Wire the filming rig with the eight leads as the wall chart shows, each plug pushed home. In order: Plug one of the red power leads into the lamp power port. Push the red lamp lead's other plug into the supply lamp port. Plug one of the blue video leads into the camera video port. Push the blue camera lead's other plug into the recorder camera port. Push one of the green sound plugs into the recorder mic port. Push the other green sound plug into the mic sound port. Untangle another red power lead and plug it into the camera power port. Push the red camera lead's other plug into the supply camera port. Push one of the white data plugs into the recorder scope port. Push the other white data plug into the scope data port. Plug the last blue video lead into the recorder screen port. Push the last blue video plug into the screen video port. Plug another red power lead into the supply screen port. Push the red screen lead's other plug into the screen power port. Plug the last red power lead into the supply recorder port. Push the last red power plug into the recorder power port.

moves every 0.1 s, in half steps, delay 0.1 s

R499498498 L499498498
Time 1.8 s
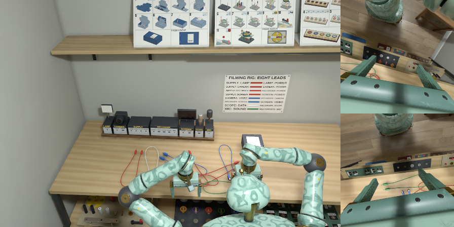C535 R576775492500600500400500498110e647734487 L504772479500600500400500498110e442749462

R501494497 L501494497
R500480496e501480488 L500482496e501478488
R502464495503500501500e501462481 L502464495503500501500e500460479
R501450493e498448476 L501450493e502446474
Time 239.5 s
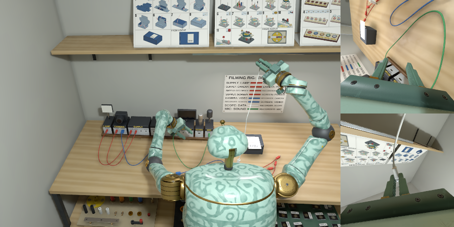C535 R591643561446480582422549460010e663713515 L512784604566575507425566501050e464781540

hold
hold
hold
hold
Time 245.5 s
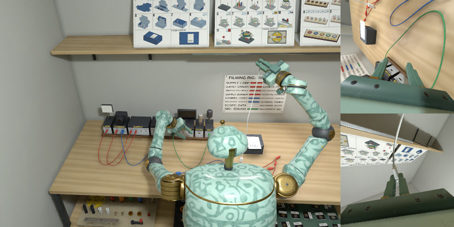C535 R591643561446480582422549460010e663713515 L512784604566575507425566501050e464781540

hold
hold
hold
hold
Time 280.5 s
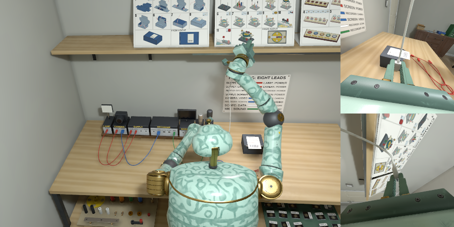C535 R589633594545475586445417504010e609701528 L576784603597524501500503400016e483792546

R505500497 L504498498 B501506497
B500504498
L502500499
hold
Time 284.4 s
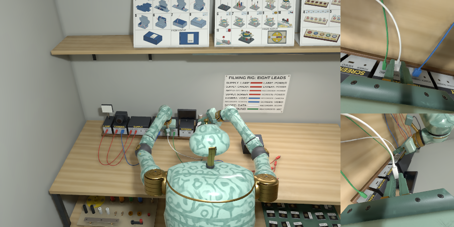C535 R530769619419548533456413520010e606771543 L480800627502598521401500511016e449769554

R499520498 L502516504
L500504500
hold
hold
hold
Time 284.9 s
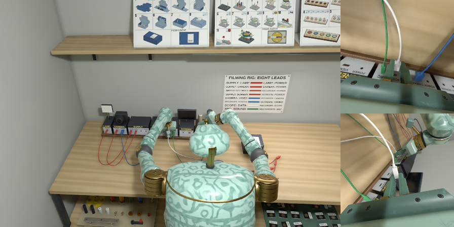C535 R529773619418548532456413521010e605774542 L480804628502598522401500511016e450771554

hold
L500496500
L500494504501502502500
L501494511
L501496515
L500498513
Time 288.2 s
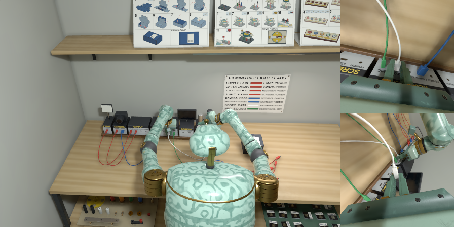C535 R529773619418548532456412520010e605774542 L480803634502598521401499512016e456767557

hold
L499500498502500499500
L500498496
L502498495503500501500
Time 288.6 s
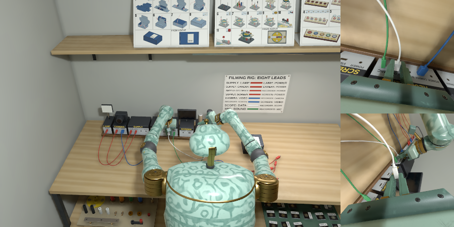C535 R530773619418548532456413521010e605774542 L481803634502598521401499511016e456767557

hold
hold
L502496495499500498500
hold
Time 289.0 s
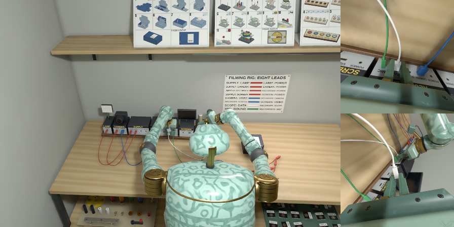C535 R530774620418548532456413521010e605774542 L481803634501597522401499511016e455768556

hold
L501496502
L501496506
hold
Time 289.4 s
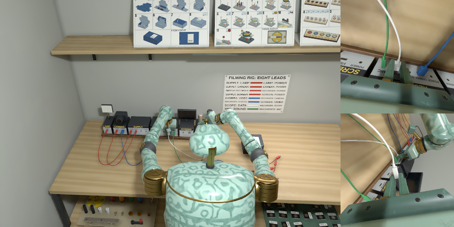C535 R529773619418548532456413520010e605774542 L481803634502598521401499511016e455767556

hold
L502498504
L501498502
hold
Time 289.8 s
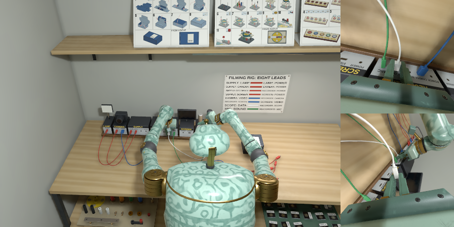C535 R529773619418548532456412520010e605774542 L481803634502598521401499511016e456767556

hold
hold
L500500500500500500500
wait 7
L500498500500500500510
L500498500500500500507
hold
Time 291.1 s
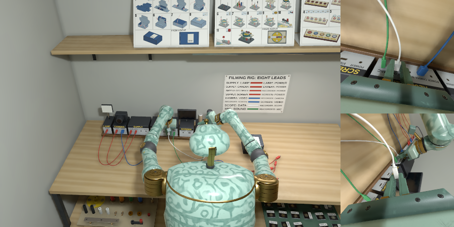C535 R529773619418548532456413521010e605774542 L481803634501598521401499511026e456767556

hold
L500494496
L499478494502500499500
L506454490504502498500
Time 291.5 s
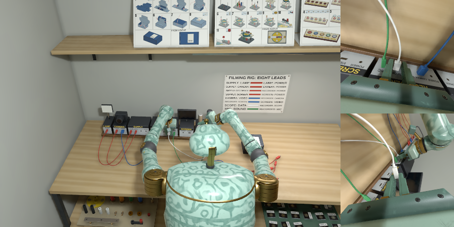C535 R530773619418548532456413521010e605774542 L481803634501598521401499511023e456767556

L526420477504506491500
L555400464503512480500
L593408453503520467500
L617424447501524459510
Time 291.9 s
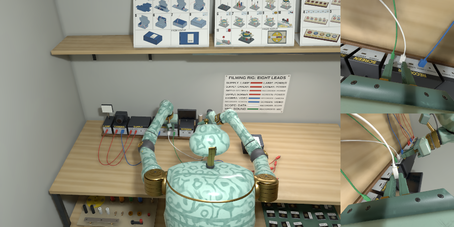C535 R529773619418548532456412521010e605774542 L486788629510597524401506515023e453764557

L620422440500526457500
L611414436499524460500
L598422438497520465500
L584444450496516471500
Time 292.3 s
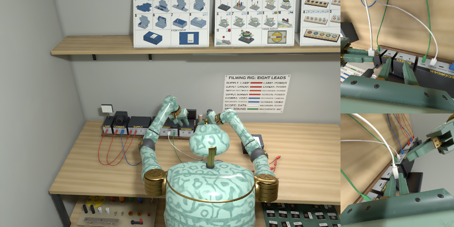C535 R529773619418548532456413521010e605774542 L510772618540589521411533532033e454762557

L560480472497510481500
L539504488
L516510496498502496500
hold
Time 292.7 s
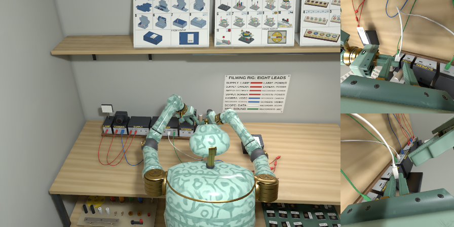C535 R529773619418548532456413521010e605774542 L524766612553583516419545537033e458763558

hold
hold
hold
L502504499
L504512500
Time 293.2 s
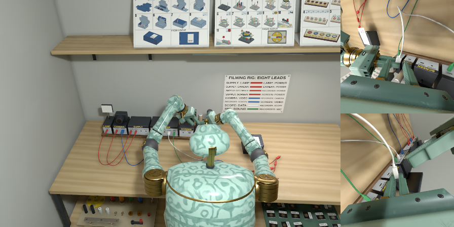C535 R530773619418548532456413521010e605774542 L524767611554583515420546538033e458763558

L509524500e512522496
L512534501e514528497
L514534501501500502500
L514530501
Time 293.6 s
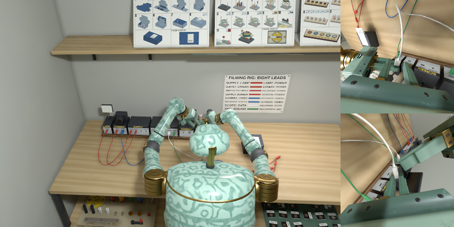C535 R530773619418548532456412521010e605774542 L526772612554583515420546538033e460767557

L512518501
L507512501500500500500
hold
hold
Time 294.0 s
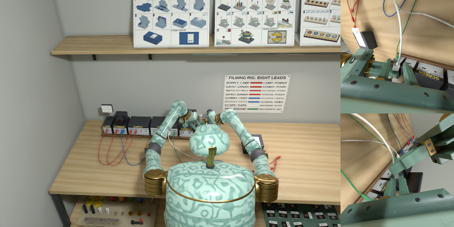C535 R529773619418548532456413521010e605774542 L528776612554583515419545538033e462770557

hold
L499498498500500500467
hold
hold
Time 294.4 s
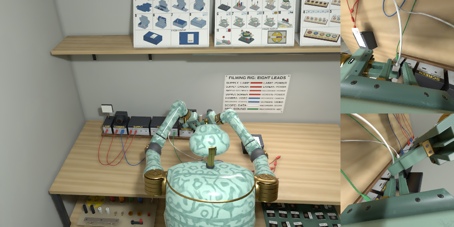C535 R529773619418548532456413521010e605774542 L528777612554583514419546538017e462770557

L499498498
hold
hold
R501498497500500500511
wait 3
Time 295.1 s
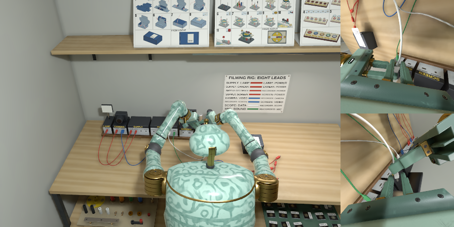C535 R530773619418548532456412521021e605774542 L528777612554583515419545538016e462770557

R507494496
R522486490
R549474481499500494500 L502502499502498504500
R579462469498500483500 L503510501504492512500
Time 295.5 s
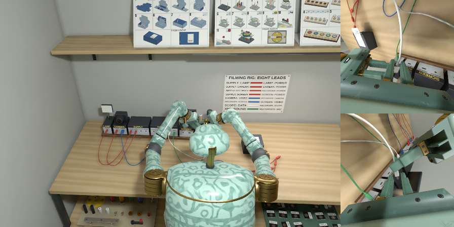C535 R533772618419549532456413521021e607774541 L528777612553583515419545538016e462770557

R580470471498498467500 L503522505507482526500
R557500483498496446500 L505536509508472541500
R537520496500494432500 L503546514513466550500
R530524502507494428500 L501550518518462551500
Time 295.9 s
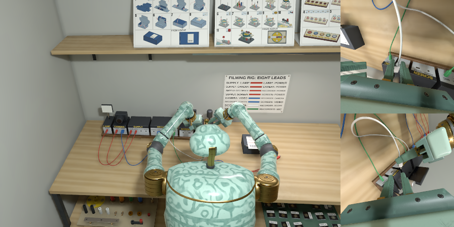C535 R546769614435570530432429520021e616765541 L529783614531592525407524526016e465768557

R525518500510492438500 L501562520516470539500
R517510498510494459500 L503580523510484519500
R509506500506496477500 L503582523
R503502501 L501560515
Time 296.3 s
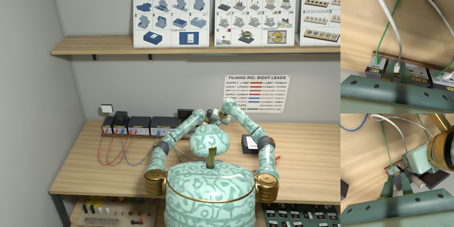C535 R551773614464587533410458513021e612755544 L529798619504593537401500510016e473768557

R500498500501498497500 L501532506
hold
hold
hold
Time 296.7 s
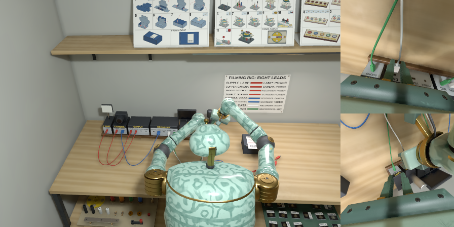C535 R551773614466588533409461512021e611754544 L530804620504593537401500511016e474772556

hold
hold
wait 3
L499498503499500503500
L499498507497500504500
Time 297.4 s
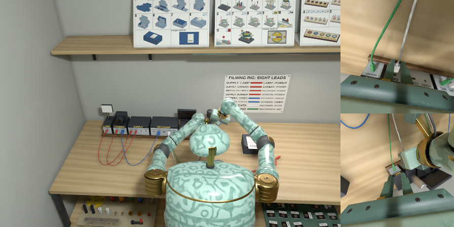C535 R551773614466588533409461512021e611754544 L530804620504593537401500511016e473772556

L500498513496502502500
L501498518
L501498518500500500500
L501498511
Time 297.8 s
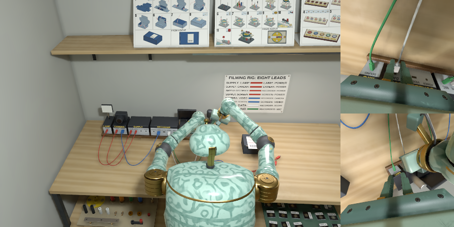C535 R551773614466588533409461512021e611754544 L529804623503594535401499511016e477770557

L502498504
L499498503
hold
hold
L500498504
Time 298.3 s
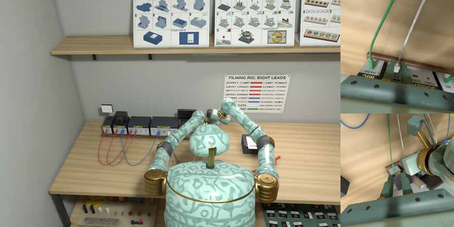C535 R551773614466588533409461512021e611754544 L530804625503594535401499511016e478769557

L500498509
L499498512
L500498513
R501502502
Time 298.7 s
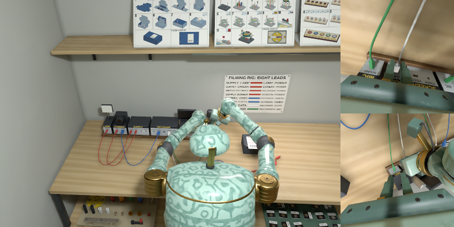C535 R551773613466588533409461512021e611754544 L530804625503594534401499511016e479769557

hold
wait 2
L499498507
hold
L499498507
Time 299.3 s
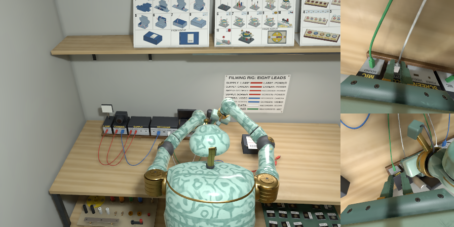C535 R551773614466588533409461512021e611754544 L530804626503594534401499511016e480768557

hold
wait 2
L499498507
L500498509
hold
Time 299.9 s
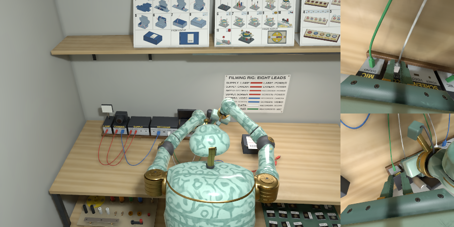C535 R551773614466588533409461512021e611754544 L530804626503594534401499511016e480768557

hold
hold
L498498501
L498498496
